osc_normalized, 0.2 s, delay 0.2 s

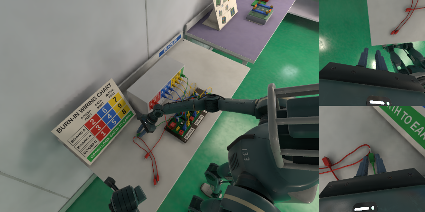R 622 35 19, 30 54 -79, 88 -48 0, 22. L 381 380 292, 8 -3 -100, -38 -92 0, 22. Base. Camera 251 398 1055, 30 -48 -82, -84 -54 1

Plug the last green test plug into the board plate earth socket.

[0.001, -0.001, -0.002, 0.000, 0.000, 0.000, 0.99, 0.000, 0.000, 0.000, 0.000, 0.000, 0.000, 0.60, 0.000, 0.000, 0.000]
